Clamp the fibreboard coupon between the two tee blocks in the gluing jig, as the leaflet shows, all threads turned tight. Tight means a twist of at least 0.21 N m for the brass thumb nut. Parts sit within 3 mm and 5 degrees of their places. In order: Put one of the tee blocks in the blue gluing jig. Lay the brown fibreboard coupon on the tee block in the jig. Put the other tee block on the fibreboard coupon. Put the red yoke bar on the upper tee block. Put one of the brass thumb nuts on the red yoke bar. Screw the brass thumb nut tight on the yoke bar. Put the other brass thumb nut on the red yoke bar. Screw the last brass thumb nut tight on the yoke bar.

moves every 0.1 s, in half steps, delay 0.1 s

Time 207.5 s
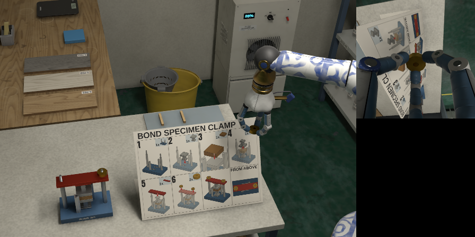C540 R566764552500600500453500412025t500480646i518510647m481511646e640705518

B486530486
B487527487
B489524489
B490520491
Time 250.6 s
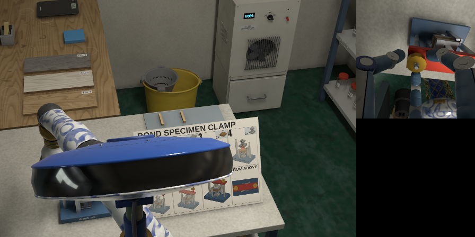C540 R416802535500600500598500480038t500473647i523513646m477514647e455716467

R503452496502500502500
R513432486512498511500
R523426474525496519500
R534436462534494525500
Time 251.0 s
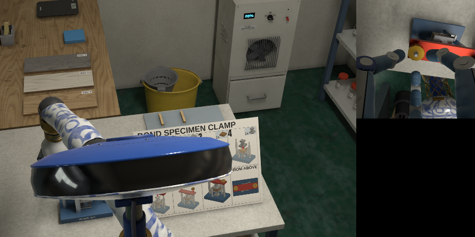C540 R417792534495600506598506482038t500473647i523513646m477514647e459712464

R539458457539494530500
R541472457541494530500
R539476459539496530500
R529482467532496525500
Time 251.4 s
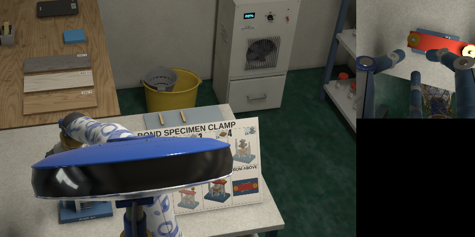C540 R424783526473591533595531492038t500473647i523513646m477514647e483698447

R519490477521496516500
R509496487511498506500
hold
hold
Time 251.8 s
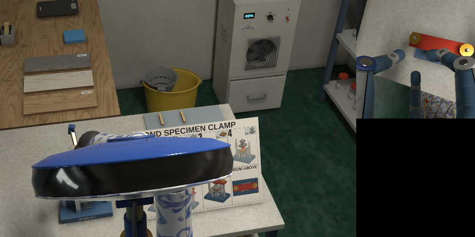C540 R427781522463582544591542499038t500473647i523513646m477514647e500695440

hold
hold
hold
hold
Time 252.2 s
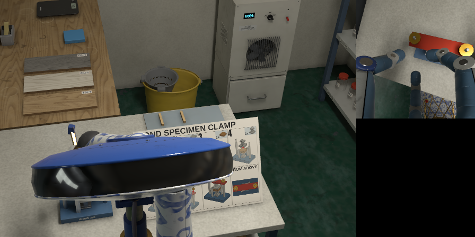C540 R427781522463582544591541499038t500473647i523513646m477514647e500695440

hold
hold
hold
hold
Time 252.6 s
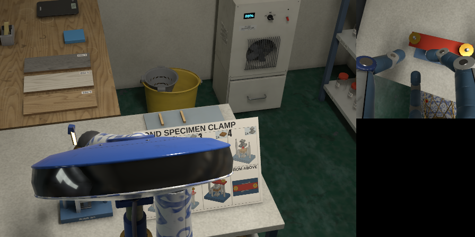C540 R427781522463582544591541499038t500473647i523513646m477514647e500695440

done
